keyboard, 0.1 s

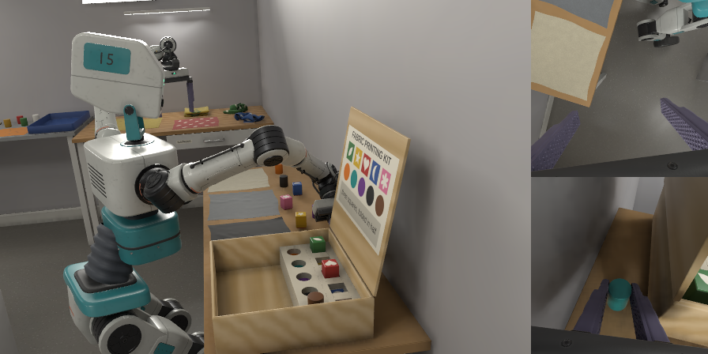R 201 608 1089, 19 61 -77, -97 0 -24, 33. L -380 334 1820, 0 100 -1, -82 -1 -57, 128. Base. Camera 642, -2 33 94, 100 5 0

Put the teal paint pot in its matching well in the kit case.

R> a1 r5 w4 x6
